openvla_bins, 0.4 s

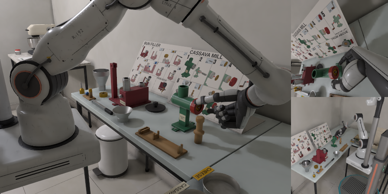R 220 35 816, -75 12 65, 64 38 66, 46, tips 21 20 177, 22 114 178, 9 62 106, -14 57 94, -30 56 85. Base. Camera 435, 0 -94 -35

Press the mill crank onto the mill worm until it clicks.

128 128 128 128 128 128 247 128 101 127 137 154 127 128 189 184 128 128 128 128 128 128 128 128 128
